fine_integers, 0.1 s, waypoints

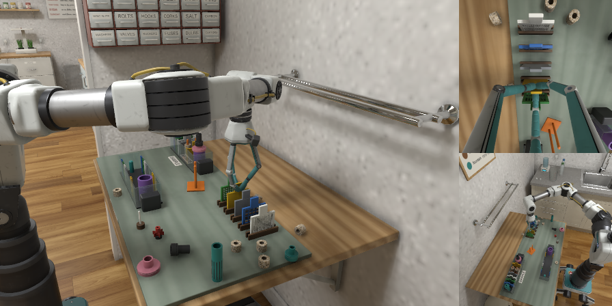R 602 -196 869, 0 0 -100, -87 50 0, 2, tips 0 -4 199, 5 3 198, -10 6 199. Base. Camera 186 -972 1332, 41 83 -38, 90 -44 0
60160,-19611,86871,-15740,27175,47,218,0,-445,19868,503,292,19830,-1040,640,19940,0,0,0

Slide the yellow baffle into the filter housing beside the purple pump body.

60120,-19563,89960,-15741,27170,47,0,0,317,19565,-533,-304,19390,241,-154,19449,-4,13,2
